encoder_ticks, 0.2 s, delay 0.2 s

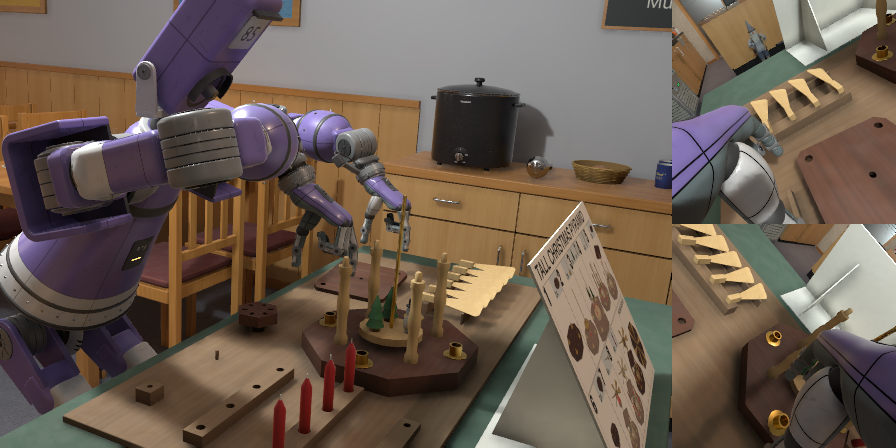R joints 140 18 -91 126 71 -91 91, 410 43 126, -2 -12 -99, 96 28 -5, 54, tips 15 -1 124, 15 94 126, 7 43 74, -10 41 66. L joints 109 110 -76 132 87 -50 26, 390 368 89, 0 -15 -99, -100 3 -1, 55, tips 15 2 125, 16 -94 126, 6 -43 74, -10 -41 65. Torso joints 317. Base. Camera 913 -962 485, -42 87 -25, 89 45 6
3646,2248,1010,3484,2858,1017,3080,54,15,-1,124,15,94,126,7,43,74,-10,41,66,3292,3301,1188,3545,3035,1480,2345,55,15,2,125,16,-94,126,6,-43,74,-10,-41,65,317,0,0,2048

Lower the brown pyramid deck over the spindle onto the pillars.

3583,2070,968,3430,2759,998,3349,54,15,-1,124,15,94,126,7,43,75,-10,41,66,3288,3331,1157,3568,3008,1515,2366,56,15,2,125,15,-93,126,6,-44,73,-10,-40,65,314,0,0,2048
